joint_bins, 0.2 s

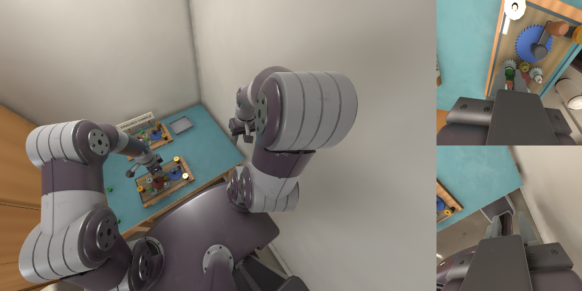R joints 31 -19 22 130 0 46 -13, 243 -301 248, 0 0 -100, -31 -95 1, 36. L joints -20 24 32 101 1 23 -65, 393 67 72, 0 -1 -100, -100 -10 0, 18. Torso joints 703. Base. Camera -1 -38 764, 44 -28 -85, -54 -84 0

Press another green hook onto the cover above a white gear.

128 128 128 128 128 128 128 98 128 130 129 127 128 126 128 0 128 128 128 128
